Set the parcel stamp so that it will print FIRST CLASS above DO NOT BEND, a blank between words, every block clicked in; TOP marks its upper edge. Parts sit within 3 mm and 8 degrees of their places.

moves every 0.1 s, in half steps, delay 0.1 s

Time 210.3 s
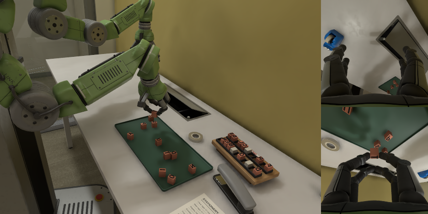C529 R506601431520589542411499545016t518485646i518516646m482507644r482492644e431566365 L484586537500600500595500470127t518574647i518426647m482426647r482574647e434547484

R592498439498592498500
R592498437500592498500
R590498437500590498500
R588500436498592500500e564498534
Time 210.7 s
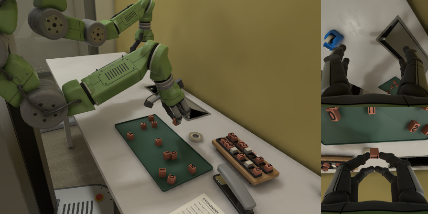C529 R527601418541589520457499590016t518485646i518516646m482507644r482492644e437566368 L484586537500600500595500470127t518574647i518426647m482426647r482574647e434547484

R588500436498592500500e576494540
R588500436498592498500e584486541
R587500436498592498500e592476540
R585502436498590500500e604470539
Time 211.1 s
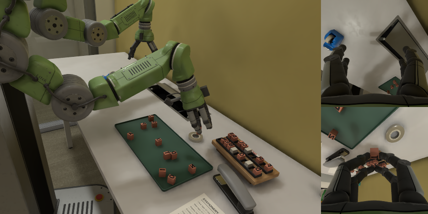C529 R546601404545589490522500598016t518485646i518516646m482507644r482492644e452565376 L484586537500600500595500470127t518574647i518426647m482426647r482574647e434547484

R580502441498586500500
R573502445498580500500
R560502455500566498500
R547500465500552498500
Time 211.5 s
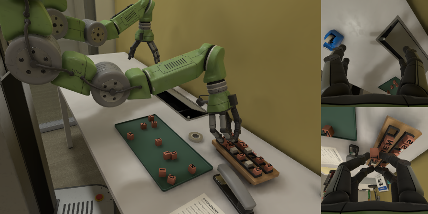C529 R563602391530589465575501566016t518485646i518516646m482507644r482492644e474557383 L484586537500600500595500470127t518574647i518426647m482426647r482574647e434547484

R529498475500536498500
R516496486500520500500
R507500493500510500500
hold
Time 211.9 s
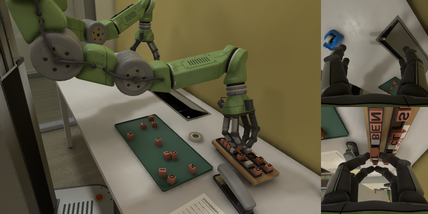C529 R571602385519589458591500542016t518485646i518516646m482507644r482492644e486550386 L485586537500600500595500470127t518574647i518426647m482426647r482574647e434547484

R500502498
hold
hold
R498498500
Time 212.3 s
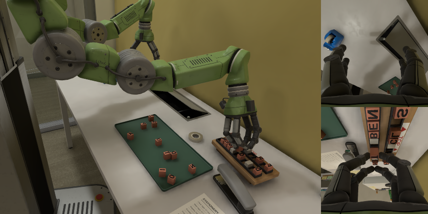C529 R571603385518589458592500540016t518485646i518516646m482507644r482492644e487550386 L484586537500600500595500470127t518574647i518426647m482426647r482574647e434547484

R498500500t500510497i500485495m500495498r500505498
R498508500t500519491i500473486m500482490r500518490
R496516501500498500500t500528484i500460475m500470479r500530480
R496518501t500530483i500459473m500470478r500530479
R498518500t500530483i500458473m500470479r500530479
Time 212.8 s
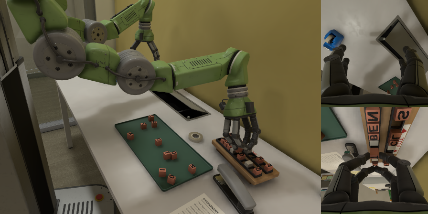C529 R571604385518589458591500541014t518486646i518515646m482505643r482495642e487550386 L484586537500600500595500470127t518574647i518426647m482426647r482574647e434547484

R500514498
R498512498
R498508498
R498506500
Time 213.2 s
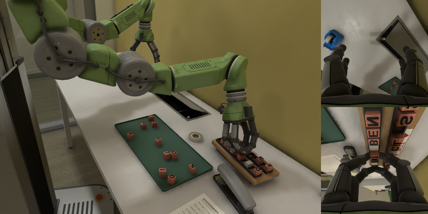C529 R571608385519589458591500541013t518486646i518515646m482505642r482495642e486551386 L484586537500600500595500470127t518574647i518426647m482426647r482574647e434547484

R498506500
hold
hold
R498498500
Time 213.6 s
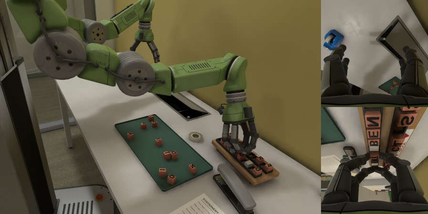C529 R571608385519589458591500541013t518486646i518515646m482505642r482495642e487551386 L484586537500600500595500470127t518574647i518426647m482426647r482574647e434547484

R498490500
R498484498
R498482498
R496488498
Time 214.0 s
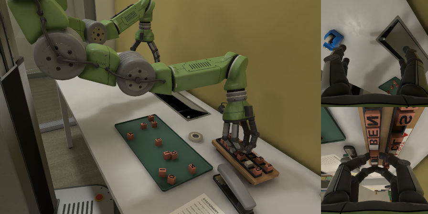C529 R571607385519589458591500541013t518486646i518515646m482505642r482495642e486551386 L485586537500600500595500470127t518574647i518426647m482426647r482574647e434547484

hold
hold
hold
R498504500
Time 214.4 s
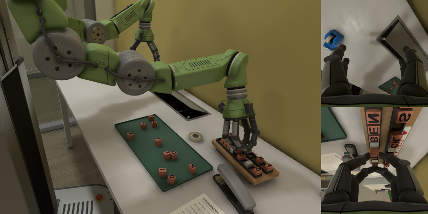C529 R571605385519589458591500541013t518486646i518515646m482505642r482495642e486550386 L484586537500600500595500470127t518574647i518426647m482426647r482574647e434547484

R498506500
R498508498
R498508498
R498508498
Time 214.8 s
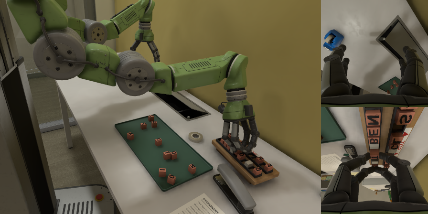C529 R571607385519589458591500541013t518486646i518515646m482505642r482495642e486551386 L484586537500600500595500470127t518574647i518426647m482426647r482574647e434547484

R498508500
R498508500
R498508500
hold
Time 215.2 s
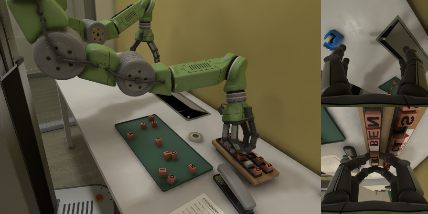C529 R571608385519589458591500541013t518486646i518515646m482505642r482495642e486551386 L484586537500600500595500470127t518574647i518426647m482426647r482574647e434547484

hold
hold
hold
hold
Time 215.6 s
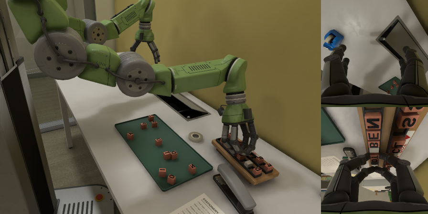C529 R571609385519589458591500541013t518486646i518515646m482505642r482495642e486551386 L485586537500600500595500470127t518574647i518426647m482426647r482574647e434547484

hold
Rt500516493i500476489m500484491r500516491
R500496498t500499500i500499500m500499500r500501500
R498498498i500501500m500501500r500499500
Rt500499500i500501500m500501500r500499500
